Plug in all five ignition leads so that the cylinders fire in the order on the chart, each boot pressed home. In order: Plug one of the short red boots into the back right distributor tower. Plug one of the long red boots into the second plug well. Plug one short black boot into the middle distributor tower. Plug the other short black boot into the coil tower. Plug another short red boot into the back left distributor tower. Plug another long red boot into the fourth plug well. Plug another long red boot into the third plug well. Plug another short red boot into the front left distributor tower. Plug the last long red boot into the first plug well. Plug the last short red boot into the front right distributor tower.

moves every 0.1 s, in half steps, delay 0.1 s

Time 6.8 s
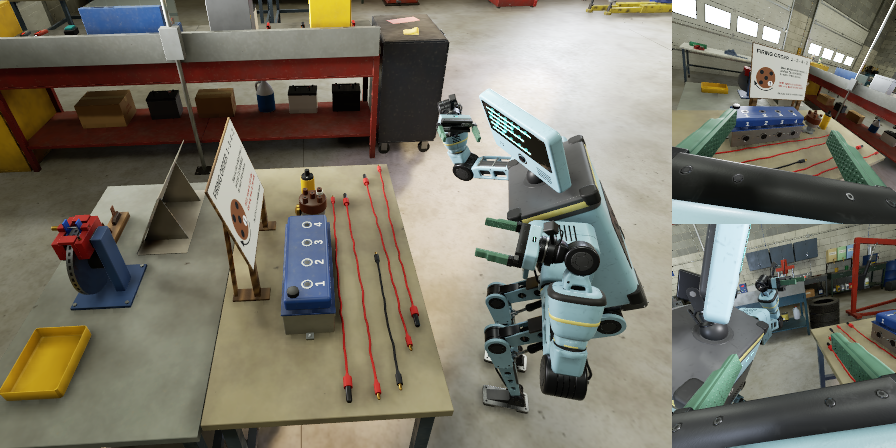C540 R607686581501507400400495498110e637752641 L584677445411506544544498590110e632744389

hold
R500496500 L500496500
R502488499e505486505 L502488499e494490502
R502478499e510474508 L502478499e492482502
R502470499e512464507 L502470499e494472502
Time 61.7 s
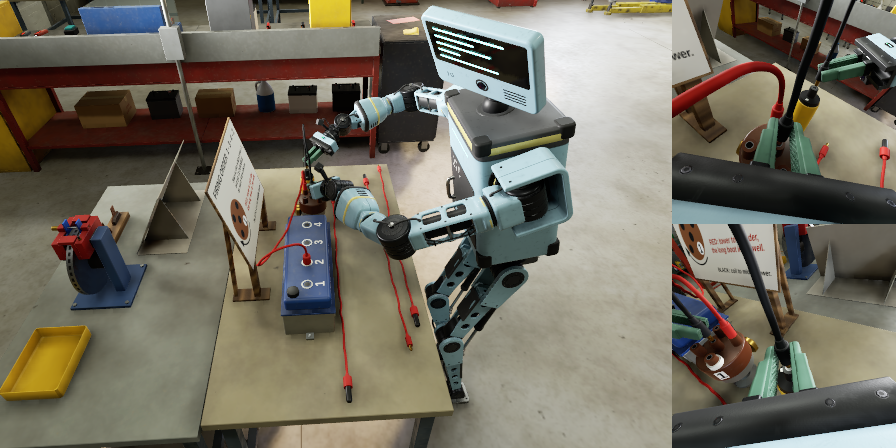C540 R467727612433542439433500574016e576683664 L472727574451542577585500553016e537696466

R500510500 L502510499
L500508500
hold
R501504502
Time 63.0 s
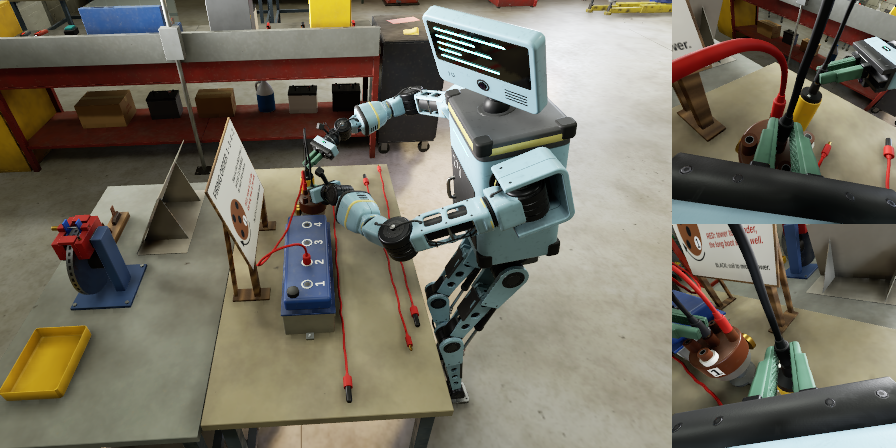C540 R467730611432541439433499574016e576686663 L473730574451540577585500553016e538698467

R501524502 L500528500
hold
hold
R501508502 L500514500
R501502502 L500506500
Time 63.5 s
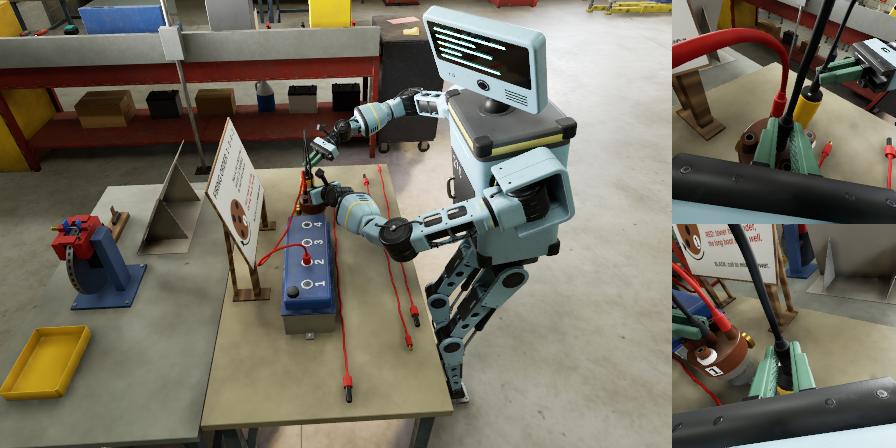C540 R467732611432540439433500574016e576687663 L473731574451540578585500553016e539699467

R501498502 L500502500
R501494502 L500498500
hold
hold
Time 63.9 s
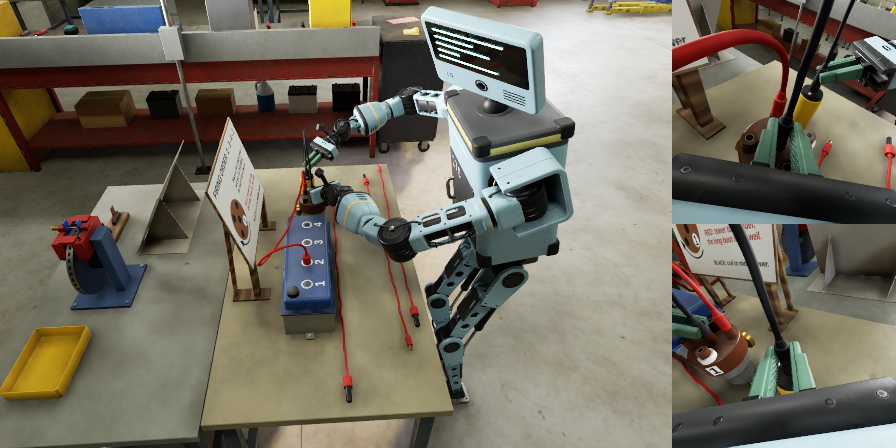C540 R467732611433542439433500574016e576686663 L472731574451541577585500553016e538699467

hold
hold
R501494504500500500515 L500498500500500500510
hold
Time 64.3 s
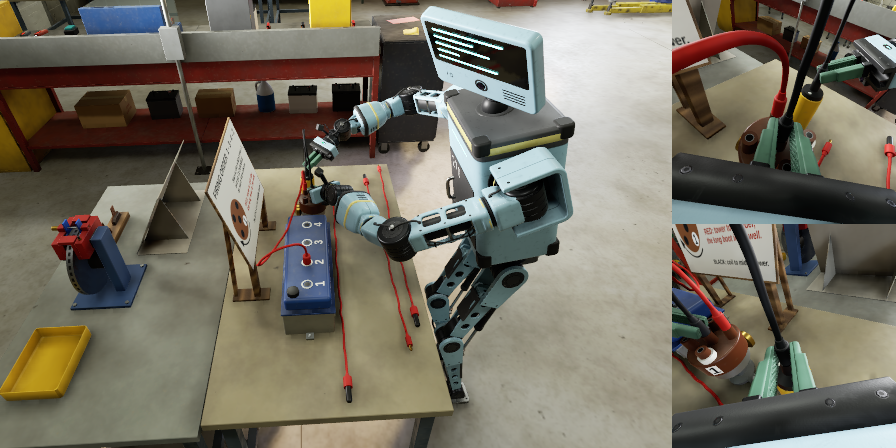C540 R467732611433542439433500574016e576686663 L472731575452542577585500553016e538698467

hold
R502502499
hold
hold
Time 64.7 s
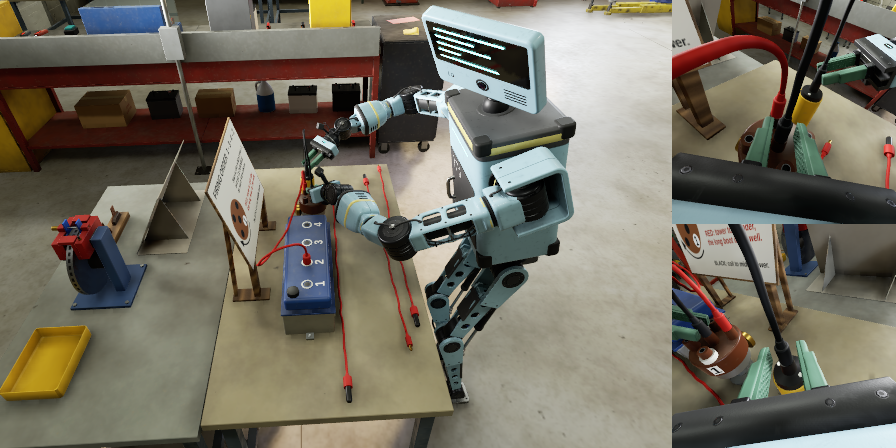C540 R467731612433542439433500574031e576685663 L472731575452542577585500553026e538698467

R503498503 L503500497
R508496508 L508496490
R519490516 L515488477
R530482525501500498500 L522482467498500499500e500498454
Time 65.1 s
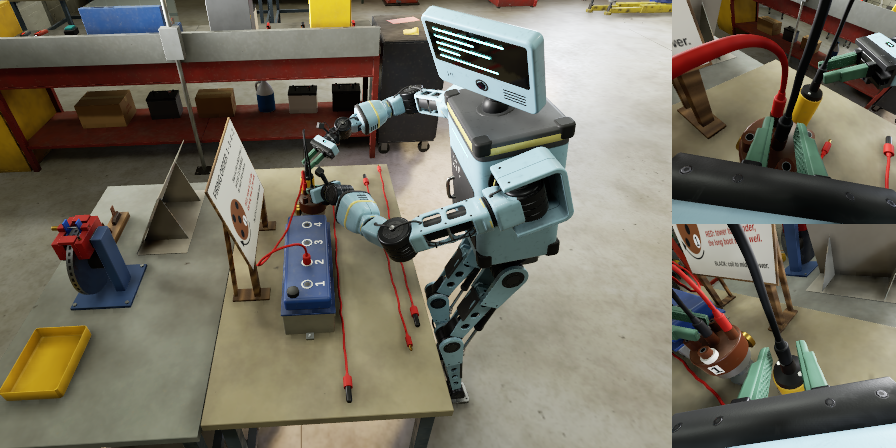C540 R468730613433542439433500574031e577685664 L473730574452542577585500553026e538699465

R538472533505498496500 L529472455495500497500e497486443
R541466537511494493500 L535458445490500494500
R540462535515490488500 L539446438485500490500
R540458533520488482500 L542438435477500485500
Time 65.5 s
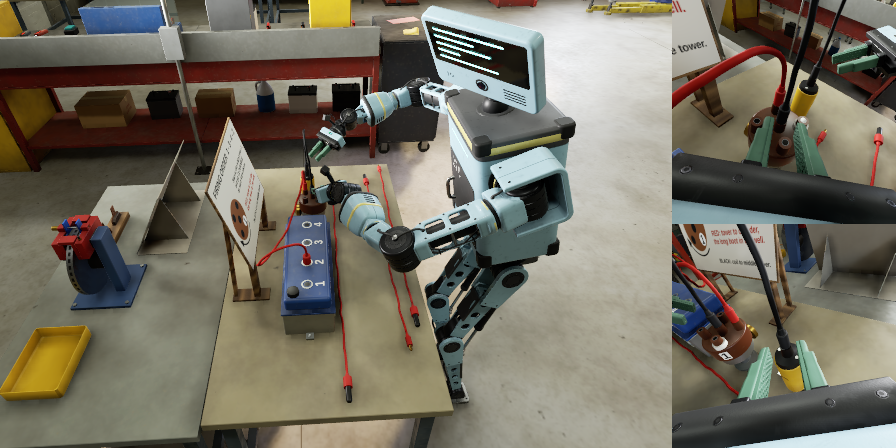C540 R475724619435547440431499573031e584678668 L479724564452546575584501554026e538696453

R538456531525486479500 L544436432474500482500
R536456534527486478500 L545440430472502481500
R538460531527486478500 L546454423470502481500
R538460531527486478500 L546466417470500481500e503432451
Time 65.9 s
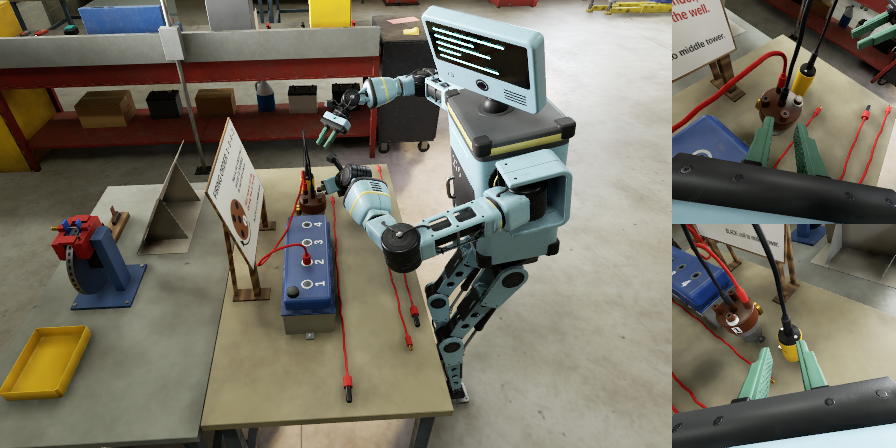C540 R484715627449566444424496565031e588670670 L489710549459564565584500554026e536682441

R536468527527486476500 L548482410472500481500e511442447
R537484521527484476500 L549494404472500481500
R537508513527484478500 L548508402470502481500
R537530507528484480500 L549516404470502481500
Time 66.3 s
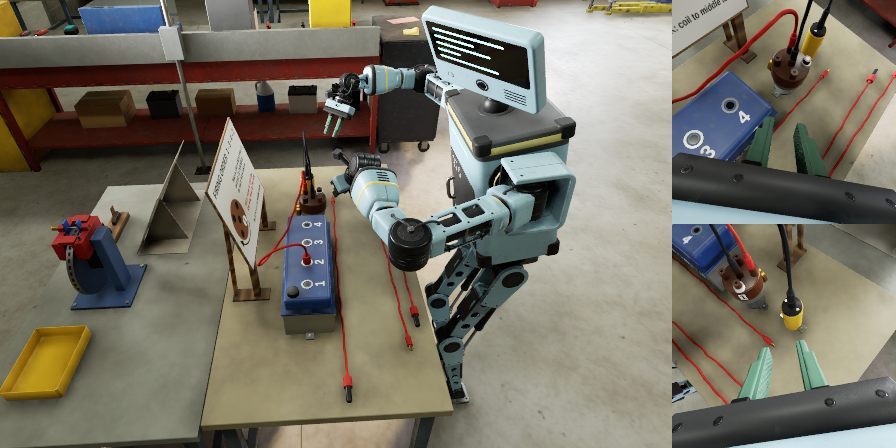C540 R492709633467583456417497556031e587667670 L499706530468580550584500554026e538670429

R538546502528484480500 L549528406470502481500
R537552500529482484500 L548538408471504483500
R537554498530480488500 L546544409471508485500
R539556498530480490500 L544548409472512487500
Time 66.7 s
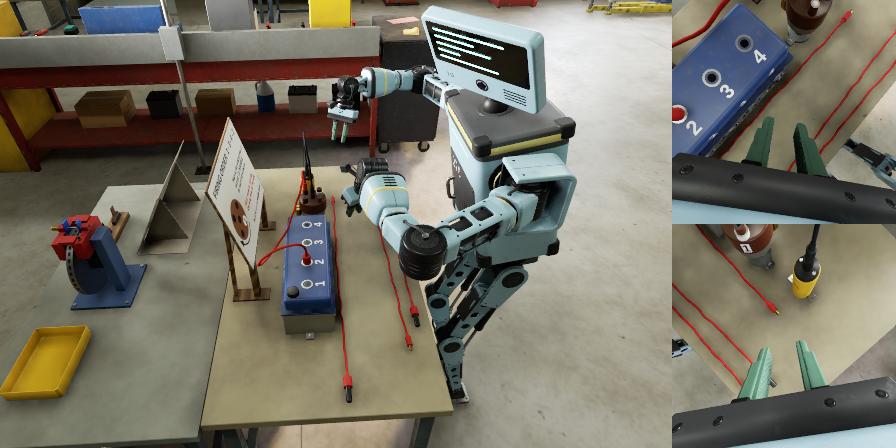C540 R500717635483595472411497545031e584668670 L510711510479593532585501552026e544667419

R539556500531480492500 L544550411472514487500e527496464
R537556500531480492500 L544550411470516489500
R537556500531478492500e493504498 L544548411470516489500
R539556500531478494500 L546550411472516489500
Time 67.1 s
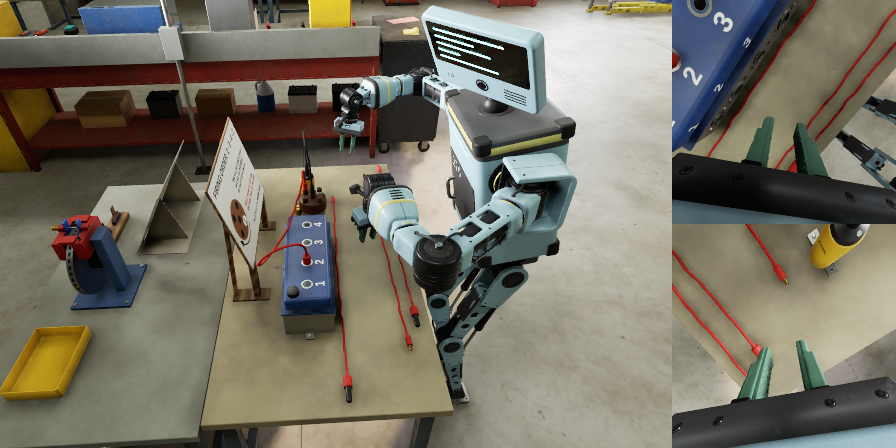C540 R508729634492599493405495530031e584670669 L520722490490599513590504543026e550667410

R539552500531480494500 L544548411473516491500
R542552501531480492500 L544548411473516491500
R544550501531478492500 L544550411473516491500
R548546500529478494500 L545550413473516491500
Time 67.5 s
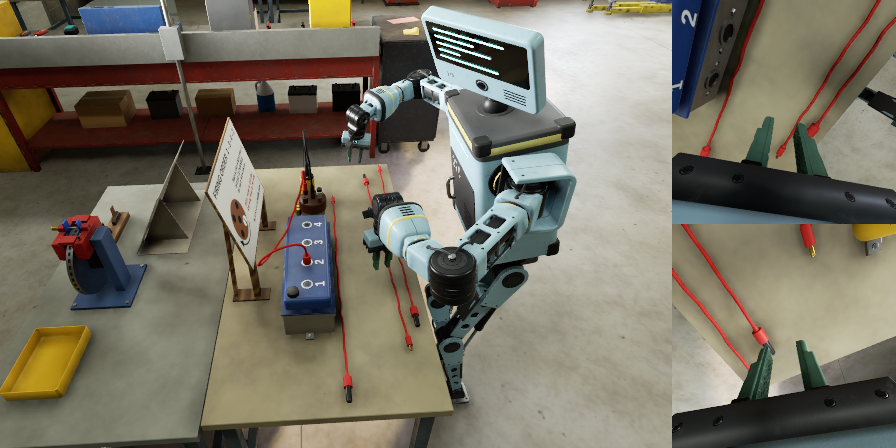C540 R517741635497599516401495513031e582672669 L529732471497600493595505530026e557669403

R548540500528480495500 L545550413473516491500e529506478
R546532500525482493500 L545552413473518491500
R535524501519486495500 L539550421473516491500
R525516499514492496500 L534546433477512492500
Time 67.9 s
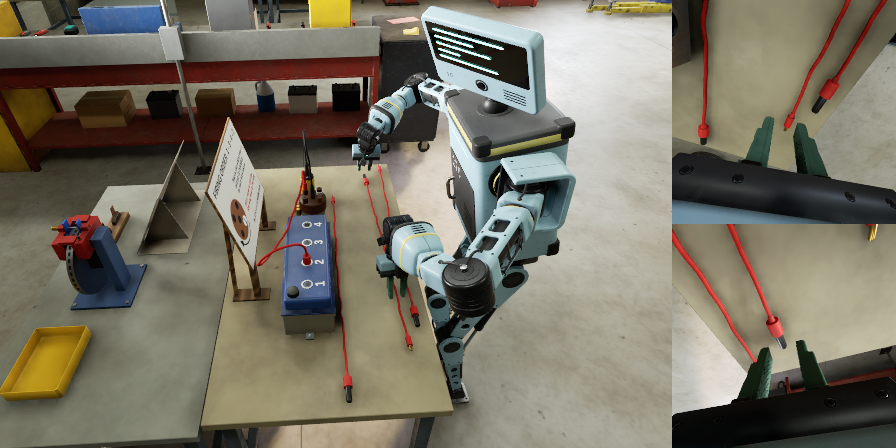C540 R527750635497593536400498496031e581675668 L539744451501596472599503517026e565671397

R513510501508496498500 L525536448482510495500
R506504500504498499500 L518526466489508497500
L509514481493504498500
R500502500 L504506493
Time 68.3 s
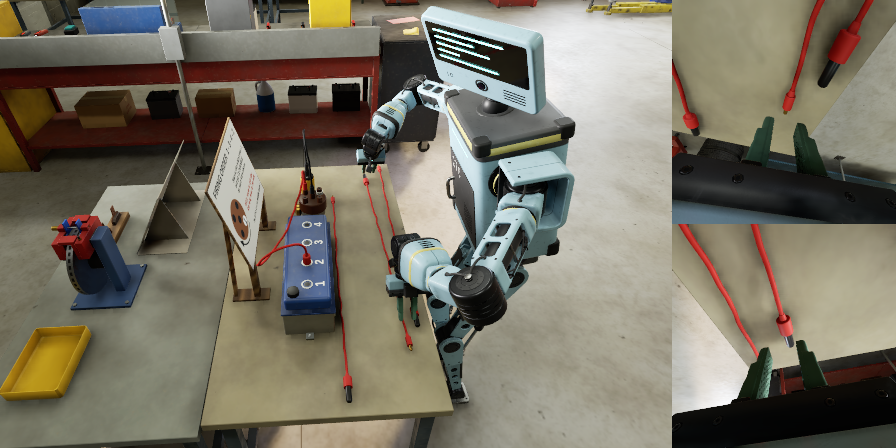C540 R531752635496591542400500492031e581677667 L545752440503591459600501509026e569674395

hold
hold
hold
R499508502500500500510 L501508498500500500508
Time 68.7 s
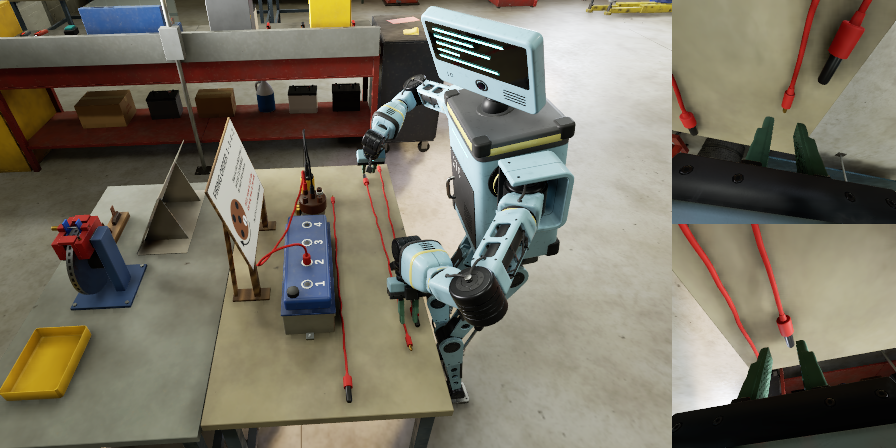C540 R531752635496591542400500492031e580677667 L546753439503591458600500508026e569675395

R498518507 L503518495
R497534511 L504532493
R495546514 L504544491
R496552516 L503552487500498500500
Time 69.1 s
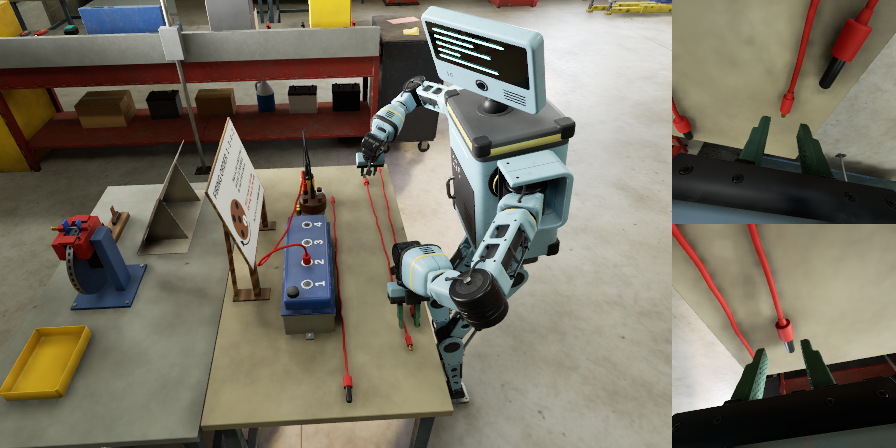C540 R530758637497591542400500492041e580678667 L546758437504591458600500508034e569676395

R496552516 L503552487
R497546513 L503544489
R496536509 L502534493e495508505
R498524507 L501522496
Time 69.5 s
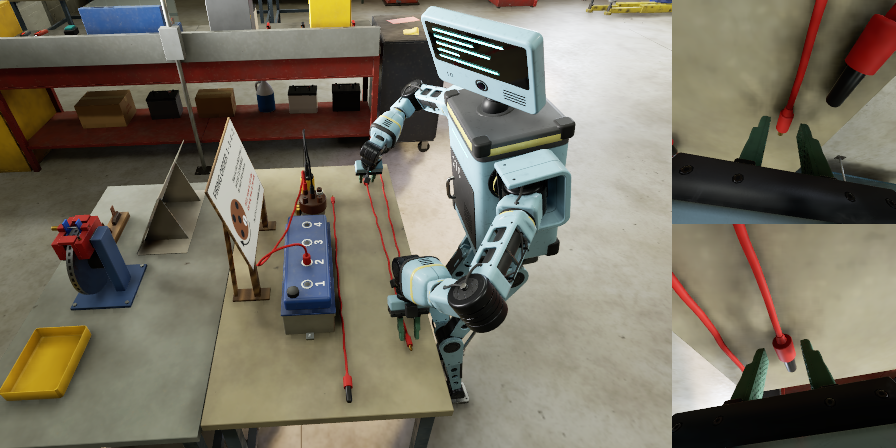C540 R529768639497591542400500492041e579682666 L547768435504591458600500509034e570681396

R499514504 L499512498
R501506502500498500500 L502506499
hold
hold
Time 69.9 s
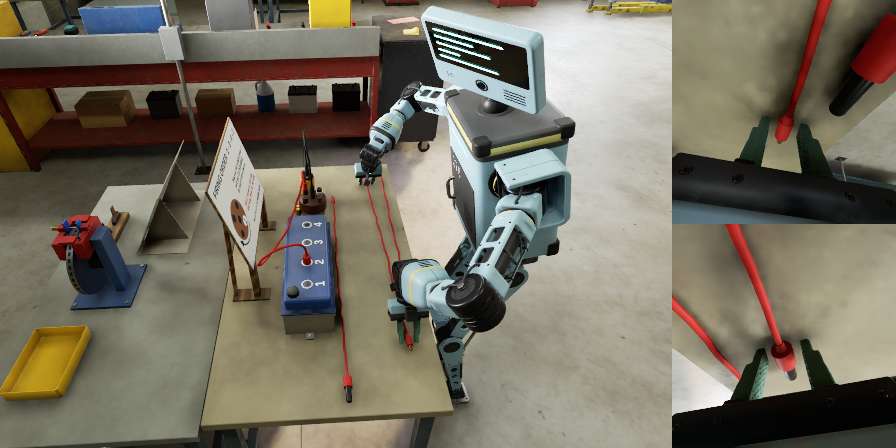C540 R529771640496591542400500491041e579683665 L547771434504591458600500509034e569681396

hold
R500500500500500500460 L500500500500500500466
hold
hold
hold
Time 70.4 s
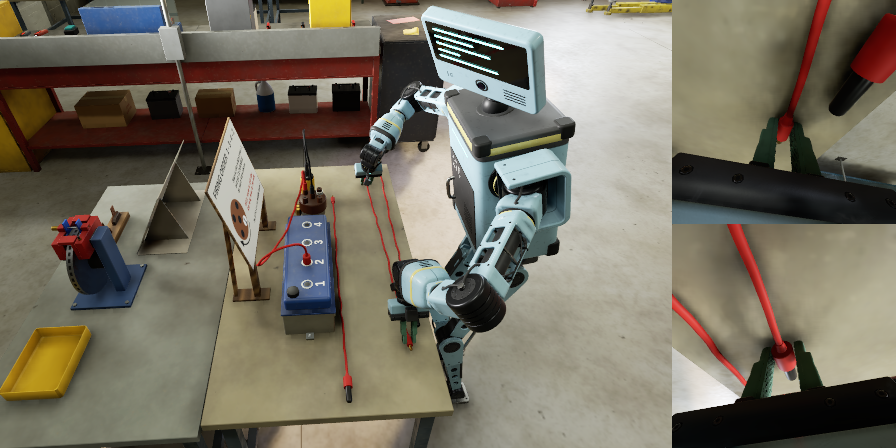C540 R529771640496591542400500491023e579683665 L547771434504591458600500509016e569681396

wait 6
R500494500498502501500 L498494501501498502500
R499484498494504502500 L496484501505498503500
R495468497488506503500 L495470504509496504500
R491452498485508504500 L491454505514492507500
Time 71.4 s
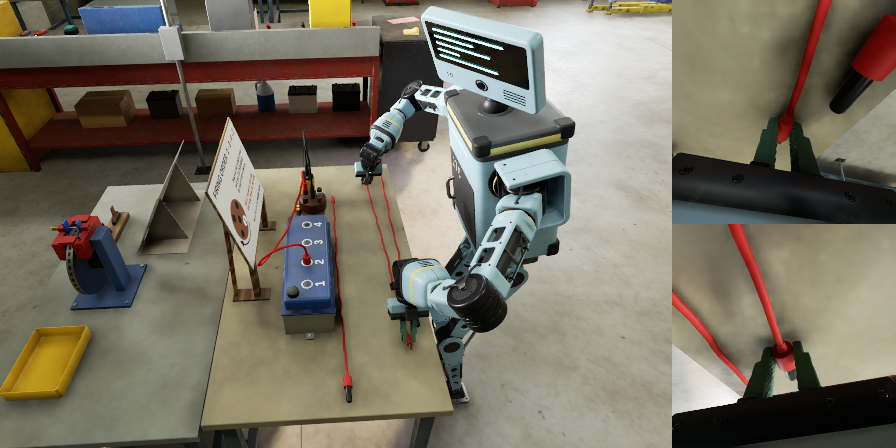C540 R529770640496591540400499493023e580682666 L546769435503591459599501510016e570680395

R487438497479512508500 L484438509521488509500
R480428495474516509500 L478428510526486512500
R469424494470518510500 L472426512526486514500
R463426493470518510500 L467428515528484513500
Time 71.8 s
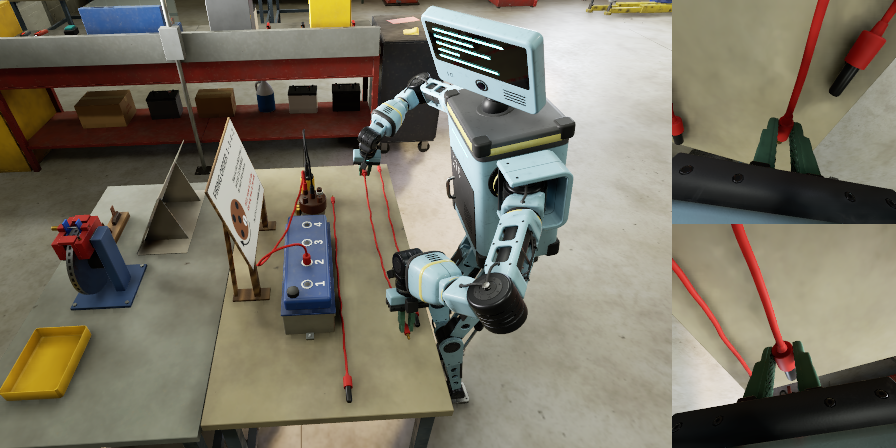C540 R526757639494596527400494502023e586675669 L543756436499596473598506518016e579674389

R457428495470518510500 L463428516530484512500
R455428496468518511500 L461428517530484512500
R455428496468518511500 L461430517528484513500
R455428494468518511500 L461430517529484515500
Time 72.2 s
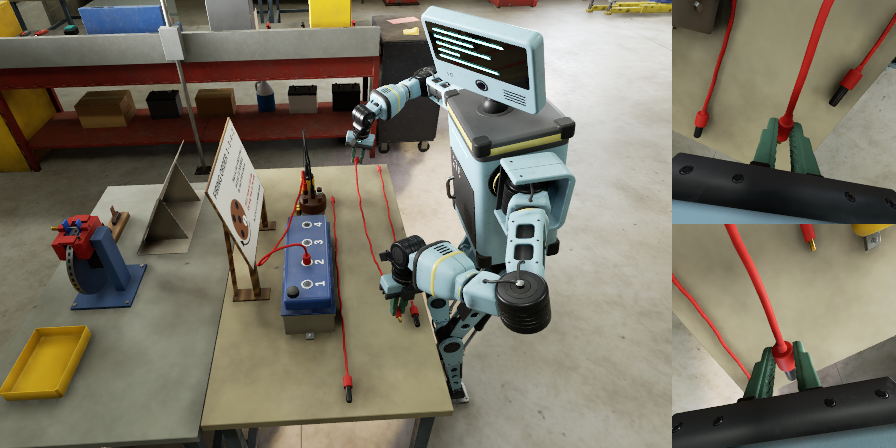C540 R517741638489599504402488518023e590669671 L536740440491599495594510532016e588668385

R457430495468518511500 L462430519531486514500
R457432493470518510500 L462432519531486514500
R458434491470518510500 L458434522529484515500
R459436488468518511500 L457438524528484513500
